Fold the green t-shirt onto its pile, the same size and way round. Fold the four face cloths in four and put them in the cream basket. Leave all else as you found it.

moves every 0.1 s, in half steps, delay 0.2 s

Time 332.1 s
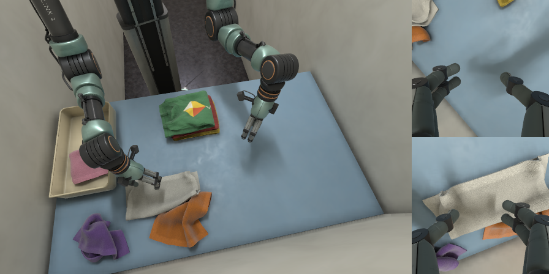C566 R451671280521596483598478498065t500459646i512541647m488540646e403619363 L541652323488595471547531583061t500539646i512462647m488462647e515616409

R538508484509484516500
R538506484508484514500
R539506487508484514500
R539506487510484515500
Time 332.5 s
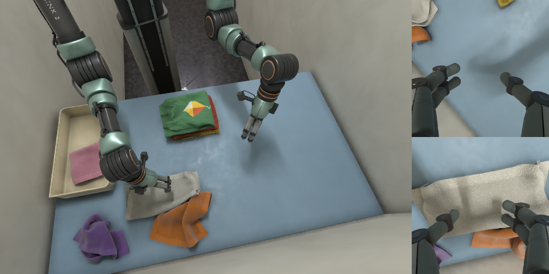C566 R459673277511599493599489509065t500459646i512541647m488540646e416614354 L541652323488595471547531583061t500539646i512462647m488462647e515616409

R534506487508486514500
R522502494504492509500
R504500500
R498498504500500500500
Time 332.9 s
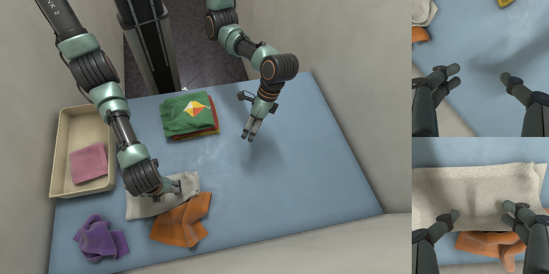C566 R466675274502600500598499519065t500459646i512541647m488540646e427604344 L541652323488595471547531583061t500539646i512462647m488462647e515616409

hold
R499500502
R497516501
R496530500
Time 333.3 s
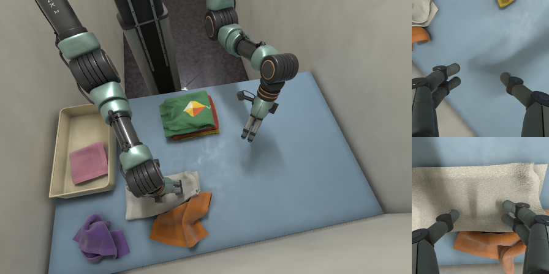C566 R466675274501600500598499519065t500459646i512541647m488540646e428602343 L541652323488595471547531583061t500539646i512462647m488462647e515616409

R495536502
R496532500
R495526502
R496520503
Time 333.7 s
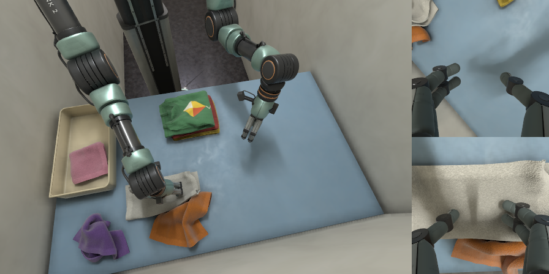C566 R466682274501600501598499519065t500459646i512541647m488540646e428601341 L541652323488595471547531583061t500539646i512462647m488462647e515616409

R496514503
R497506501
R496506503i500499500
hold
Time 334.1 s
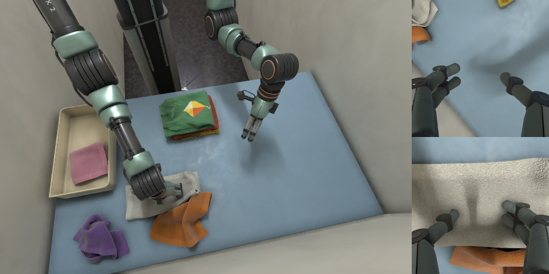C566 R466685273501600500598499519065t500459646i512541647m488540646e429598339 L541652323488595471547531583061t500539646i512462647m488462647e515616409

R497506505
R496506507
R495506513
R492506519m500501501
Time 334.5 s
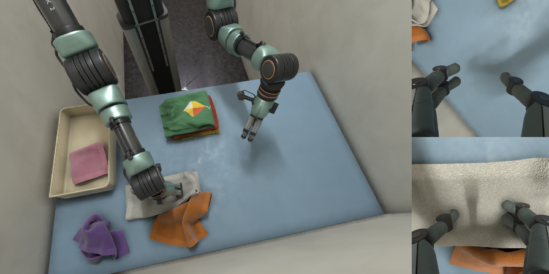C566 R466685273501600500598499519065t500458646i512540646m488540646e429598338 L541652323488595471547531583061t500539646i512462647m488462647e515616409

R490506526
R489506533502498501500
R489506537
R489506542
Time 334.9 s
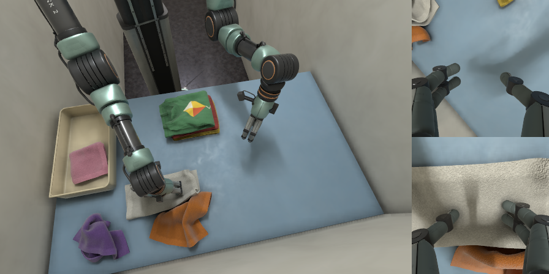C566 R465685276501600499598499519065t500459645i512540646m488541647e428602342 L541652323488595471547531583061t500539646i512462647m488462647e515616409

R489506544
R488506543
R490506531
Rt500499500
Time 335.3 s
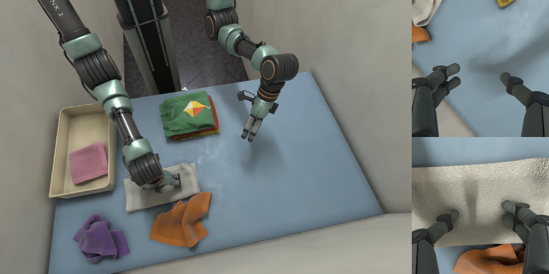C566 R463685283501600499598499520065t500459646i512540646m488541647e425609350 L541652323488595471547531583061t500539646i512462647m488462647e515616409

R497506510i500500501m500500499
hold
Rt500504500i500496501m500496500
Rt500505500i500495500m500495500
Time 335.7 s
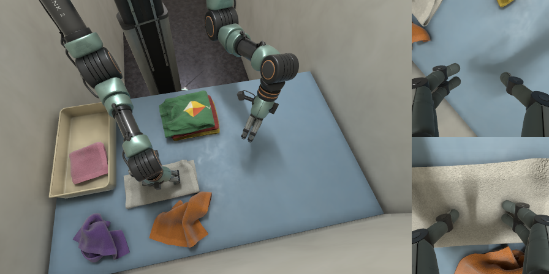C566 R463685285501600500598499520065t500458645i512540647m488540647e424611354 L541652323488595471547531583061t500539646i512462647m488462647e515616409

hold
Rt500505500i500495499m500495500
Rt500505500i500495500m500495500
Rt500505500i500495500
Rt500505500i500495500m500495500
Rt500505500i500495500m500495500
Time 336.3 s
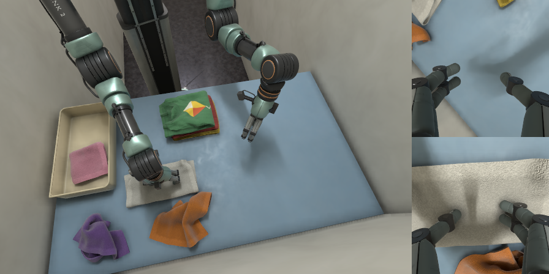C566 R463685285501600500598499520057t500462645i512536646m488536646e424611354 L541652323488595471547531583061t500539646i512462647m488462647e515616409

Rt500505500i500495500
Rt500505500i500495500m500495500
Rt500505500i500495500m500495500
Rt500505500i500495500
Rt500505500i500495500m500495500
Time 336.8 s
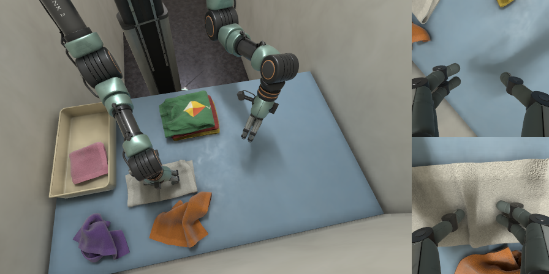C566 R463685285501600500598499520047t500468646i512532647m488531646e424611354 L541652323488595471547531583061t500539646i512462647m488462647e515616409

Rt500505500i500495500m500495500
Rt500505500i500495500
Rt500505500i500495500m500495500
Rt500505500i500495500
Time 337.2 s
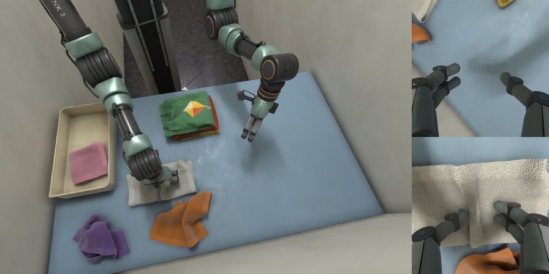C566 R463685285501600500598499520039t500472646i512528647m488527646e424611354 L541652323488595471547531583061t500539646i512462647m488462647e515616409

Rt500505500i500495500m500496500
Rt500506500i500495500m500496500
Ri500495500m500496500
Rt500506500i500495500m500496500
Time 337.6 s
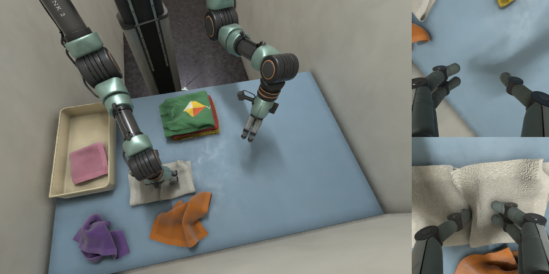C566 R463685285501600500598499520030t500476646i512524647m488524646e424611354 L541652323488595471547531583061t500539646i512462647m488462647e515616409

Rt500506500i500495500m500496500
Rt500506500i500495500m500496500
Rt500506500i500495500m500496501
Rt500506500i500495500m500496501
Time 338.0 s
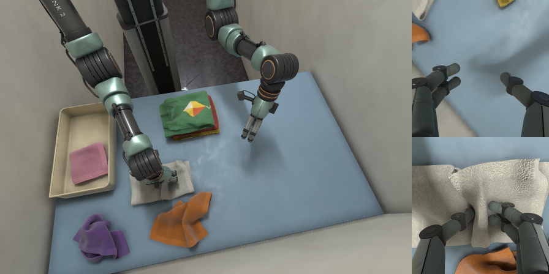C566 R463685285501600500598499520021t500482646i512520647m488520646e424611354 L541652323488595471547531583061t500539646i512462647m488462647e515616409

Rt500506500i500494500m500495500
Ri500494500m500494500
Rt500501499i500494499m500494499
Ri500493499m500494499
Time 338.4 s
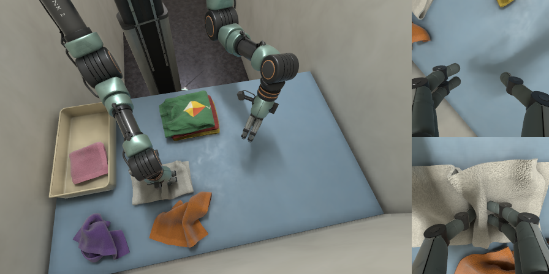C566 R463685285501600500598499520014t500486647i512517647m488517647e424611354 L541652323488595471547531583061t500539646i512462647m488462647e515616409

Ri500493499m500493499
Ri500496499
Ri500499499
Rm500494499
Rt500508497i500493498m500494498
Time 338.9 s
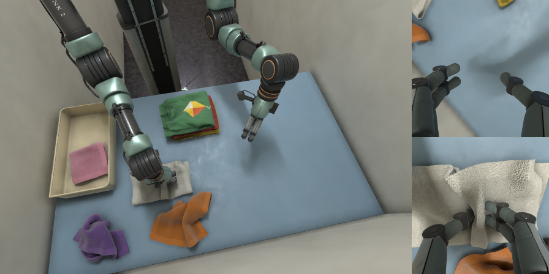C566 R463685285501600500598499520012t500484646i512514647m488513647e424611354 L542652323488595471547531583061t500539646i512462647m488462647e515616409

Rt500519491i500484494m500486493
Rt500529484i500476489m500478489
Rt500530483i500476488m500477488
Ri500478489
hold
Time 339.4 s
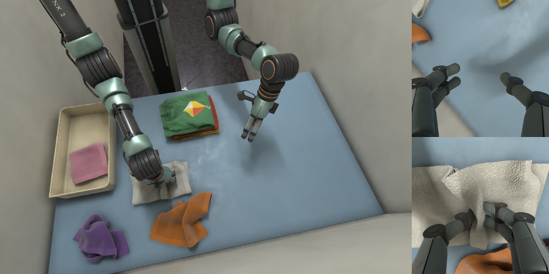C566 R463685285501600500598499520005t500488645i512510646m488510646e424611354 L541652323488595471547531583061t500539646i512462647m488462647e515616409

Rt500527484
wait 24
R495486504
R495468504
R498458504
R501452503
R501450503
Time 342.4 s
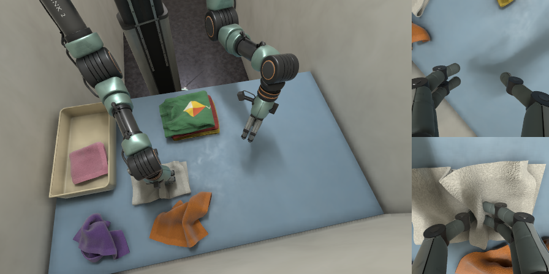C566 R462682285501600500598499520005t500488644i512510646m488509645e424612355 L541652323488595471547531583061t500539646i512462647m488462647e515616409

R499450502
R499452502
R499450502
R499450502
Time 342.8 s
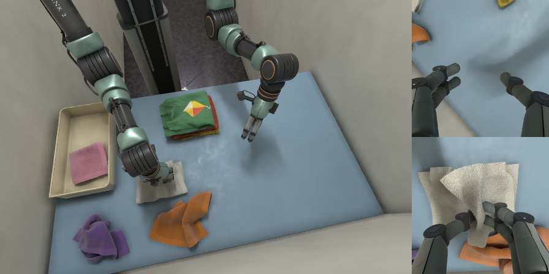C566 R462673286501600500598499520005t500488644i512510646m488509645e424612356 L541652323488595471547531583061t500539646i512462647m488462647e515616409

R499448502
R499446502496502498500
R496448503495504497500
R495448502493504496500
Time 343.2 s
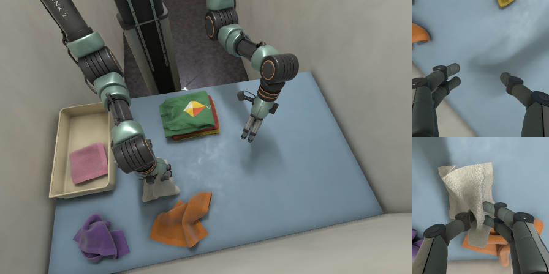C566 R462662285501600500598499520005t500488644i512510646m488509645e425612356 L541652323488595471547531583061t500539646i512462647m488462647e515616409

R495446502493504496500
R495444502493504496500
R493444501493504496500
R491444500493504496500
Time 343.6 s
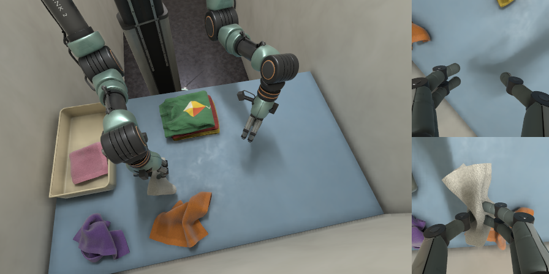C566 R462651285504600495598497517004t500488644i512510646m488509645e424612357 L541652323488595471547531583061t500539646i512462647m488462647e515616409

R491446500493504496500
R496464500
hold
hold
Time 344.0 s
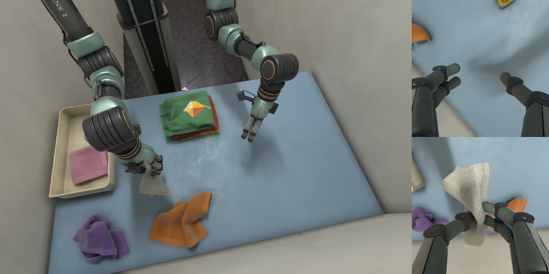C566 R460640285506599490599495515004t500488644i512509646m488509645e424612357 L541652323488595471547531583061t500539646i512462647m488462647e515616409

hold
R499498502
hold
hold
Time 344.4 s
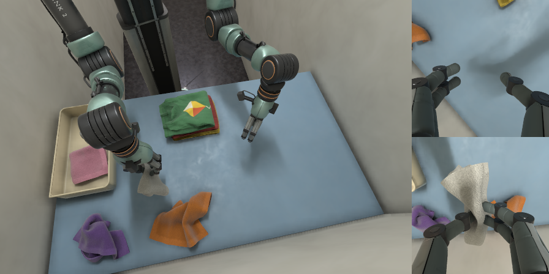C566 R460639285507599490599495514004t500488644i512509646m488509645e424612357 L541652323488595471547531583061t500539646i512462647m488462647e515616409

hold
hold
hold
hold
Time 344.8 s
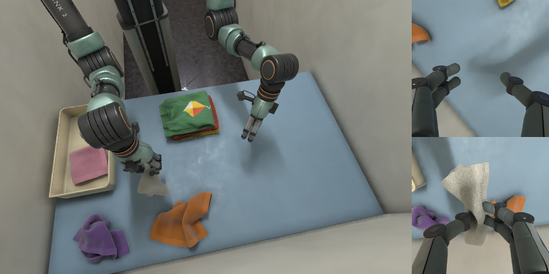C566 R460638285507599490599495514004t500488644i512509646m488509645e424612357 L541652323488595471547531583061t500539646i512462647m488462647e515616409

hold
hold
hold
hold
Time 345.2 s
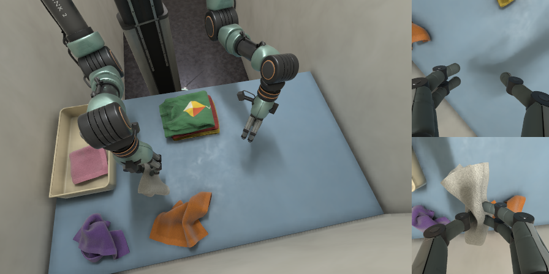C566 R460638285507599490599495514004t500488644i512509646m488509645e424612357 L541652323488595471547531583061t500539646i512462647m488462647e515616409

hold
hold
hold
hold
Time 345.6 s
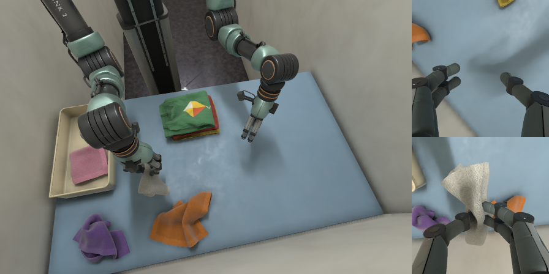C566 R460639285507599490599495514004t500488644i512509646m488509645e424612357 L541652323488595471547531583061t500539646i512462647m488462647e515616409

hold
hold
hold
hold
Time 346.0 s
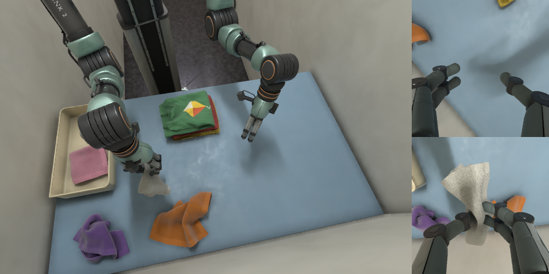C566 R460639285507599490599495514004t500488644i512509646m488509645e424612357 L541652323488595471547531583061t500539646i512462647m488462647e515616409

hold
hold
B497500492
B492499477
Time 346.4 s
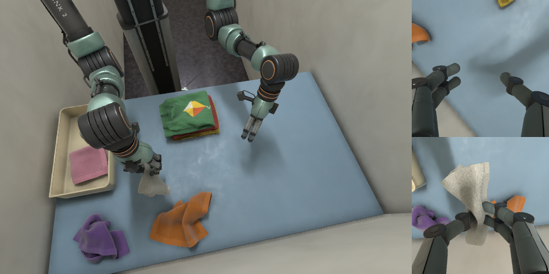C566 R460639285507599490599495514004t500488644i512509646m488509645e424612357 L541652323488595471547531583061t500539646i512462647m488462647e515616409

B487499460
R493496505498500499500 B482498446
B479498437
B477498431
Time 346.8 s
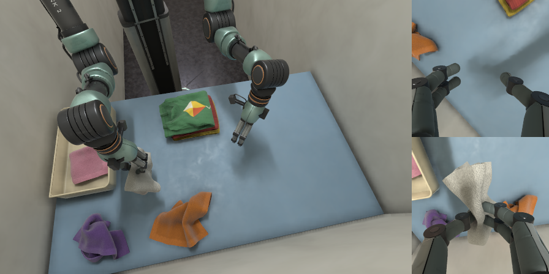C566 R447639287505599489600495506004t500488644i512509645m488509645e418612361 L531652318485595472553531579061t500539646i512462647m488462647e512616408

B478499433
B479499436
R504498500 B482499447
B488499463
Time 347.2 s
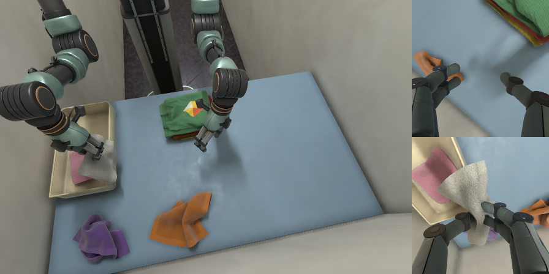C566 R413639299504599488599495487004t500488644i512508645m488509645e401613376 L502652313480595476568531567061t500539646i512462647m488462647e502616404

B493499479
hold
hold
hold
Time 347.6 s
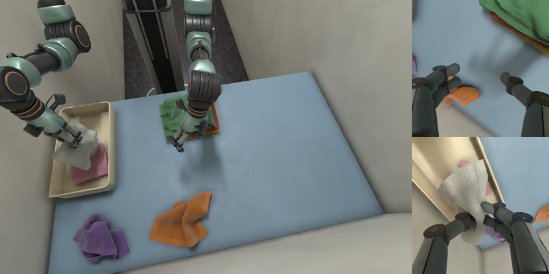C566 R398638307502599487597495477003t500488644i512508645m488509645e392612386 L488652312478595478574531560061t500539646i512462647m488462647e496616402

hold
hold
hold
hold
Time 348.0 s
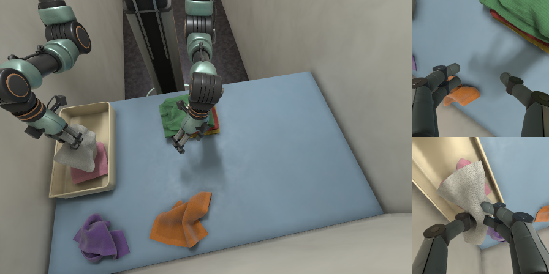C566 R399639306502599487597495478003t500488644i512508645m488509645e392612386 L488652311478595478574531560061t500539646i512462647m488462647e496616402

hold
hold
hold
hold
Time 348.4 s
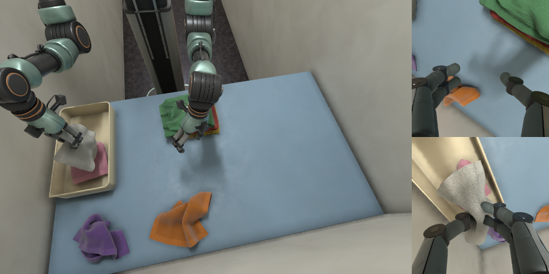C566 R399639306502599487597495478003t500488644i512508645m488509645e392612386 L488652312478595478574531560061t500539646i512462647m488462647e496616402

hold
R495498493501516498500
R492498482504532497500
R491498475504540497500
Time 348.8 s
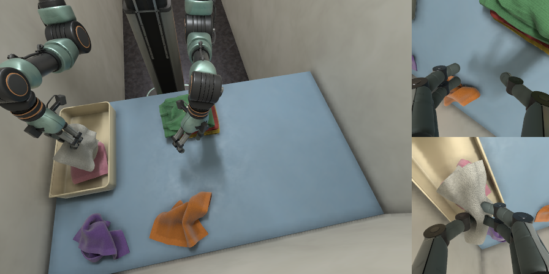C566 R399639306502599487597495477003t500488644i512508645m488509645e392612386 L488652312478595478574531560061t500539646i512462647m488462647e496616402

R491498475504542497500
R490498476502540496500
R491498479502538496500
R491498479502540496500
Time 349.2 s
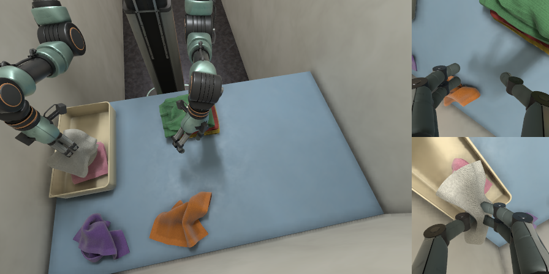C566 R397639301501599490587494450003t500488644i512508645m488509645e390610381 L488652312478595478574531560061t500539646i512462647m488462647e496616402

R490496476503540499500
R491498475503540499500
R491498475502540496500
R490496476502540496500
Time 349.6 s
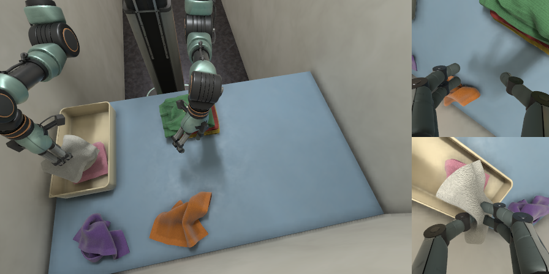C566 R395639295500600492569494428003t500488644i512508645m488509645e388606376 L488652312478595478574531560061t500539646i512462647m488462647e496616402

R491496479502540496500
R491498479504538497500
R490498476504540497500
R490496476502540496500
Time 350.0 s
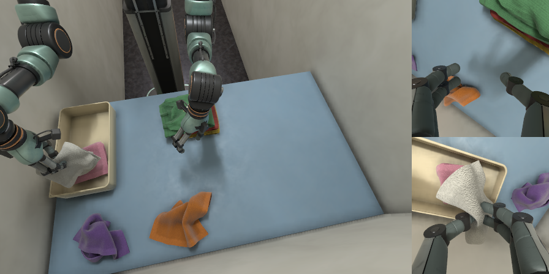C566 R393639290500600494545494411003t500488644i512507645m488509645e387602371 L488652312478595478574531560061t500539646i512462647m488462647e496616402

R492498477502538496500
R495498488501524498500
hold
hold
